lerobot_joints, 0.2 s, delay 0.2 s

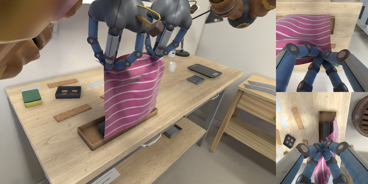R joints 36 55 -91 132 46 -112 -50, 509 -32 1202, 26 0 -97, -68 71 -18, 3, tips 0 -10 180, 12 -1 180, 0 13 181, -14 0 181. L joints 58 47 -91 139 41 -115 20, 511 156 1202, 25 1 -97, -69 71 -18, 0, tips 0 11 179, 25 0 176, 3 -4 178, -13 -2 178. Torso joints 618. Base. Camera 161 407 1367, 59 -63 -51, -68 -72 10
{"right_j1.pos": 36.0, "right_j2.pos": 55.0, "right_j3.pos": -90.9, "right_j4.pos": 132.1, "right_j5.pos": 45.8, "right_j6.pos": -111.6, "right_j7.pos": -50.1, "right_grip.pos": 2, "right_thumb_x.pos": 0.0, "right_thumb_y.pos": -9.8, "right_thumb_z.pos": 180.5, "right_index_x.pos": 12.1, "right_index_y.pos": -0.9, "right_index_z.pos": 180.1, "right_middle_x.pos": -0.1, "right_middle_y.pos": 13.0, "right_middle_z.pos": 180.6, "right_ring_x.pos": -14.1, "right_ring_y.pos": -0.1, "right_ring_z.pos": 180.9, "left_j1.pos": 57.9, "left_j2.pos": 46.6, "left_j3.pos": -91.4, "left_j4.pos": 138.6, "left_j5.pos": 41.3, "left_j6.pos": -115.1, "left_j7.pos": 19.8, "left_grip.pos": 0, "left_thumb_x.pos": 0.0, "left_thumb_y.pos": 11.0, "left_thumb_z.pos": 179.0, "left_index_x.pos": 24.6, "left_index_y.pos": -0.1, "left_index_z.pos": 176.1, "left_middle_x.pos": 3.1, "left_middle_y.pos": -4.0, "left_middle_z.pos": 177.6, "left_ring_x.pos": -13.2, "left_ring_y.pos": -2.2, "left_ring_z.pos": 178.4, "t1.pos": 618.5, "forward.pos": 0.0, "left.pos": 0.0, "turn_left.pos": 0.0}

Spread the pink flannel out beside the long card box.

{"right_j1.pos": 36.0, "right_j2.pos": 55.0, "right_j3.pos": -90.9, "right_j4.pos": 132.1, "right_j5.pos": 45.8, "right_j6.pos": -111.6, "right_j7.pos": -50.1, "right_grip.pos": 0, "right_thumb_x.pos": 0.0, "right_thumb_y.pos": -1.4, "right_thumb_z.pos": 176.1, "right_index_x.pos": 1.5, "right_index_y.pos": -0.4, "right_index_z.pos": 174.6, "right_middle_x.pos": -0.2, "right_middle_y.pos": 0.9, "right_middle_z.pos": 174.3, "right_ring_x.pos": -1.4, "right_ring_y.pos": -0.1, "right_ring_z.pos": 174.6, "left_j1.pos": 57.8, "left_j2.pos": 46.6, "left_j3.pos": -91.4, "left_j4.pos": 138.5, "left_j5.pos": 41.3, "left_j6.pos": -115.1, "left_j7.pos": 19.9, "left_grip.pos": 0, "left_thumb_x.pos": 0.0, "left_thumb_y.pos": 5.8, "left_thumb_z.pos": 176.6, "left_index_x.pos": 24.9, "left_index_y.pos": -0.2, "left_index_z.pos": 175.9, "left_middle_x.pos": 0.4, "left_middle_y.pos": 2.0, "left_middle_z.pos": 174.0, "left_ring_x.pos": -6.4, "left_ring_y.pos": -0.3, "left_ring_z.pos": 175.1, "t1.pos": 618.5, "forward.pos": 0.0, "left.pos": -0.1, "turn_left.pos": 0.0}
